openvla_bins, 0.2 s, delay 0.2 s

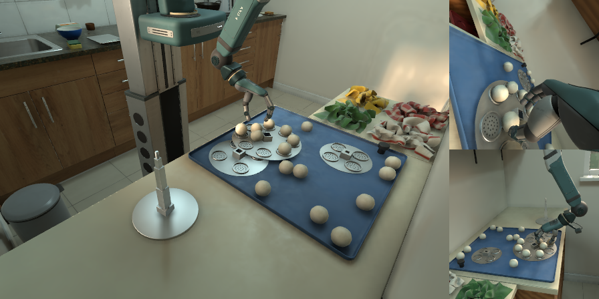R 116 -113 886, 7 97 25, 93 3 -36, 48, tips 15 15 124, 22 78 125, 4 79 125. Base. Camera 494, 3 -81 -59

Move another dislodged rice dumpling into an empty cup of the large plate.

125 128 126 134 141 128 129 128 128 128 128 128 128 128 128 128 128 128 128
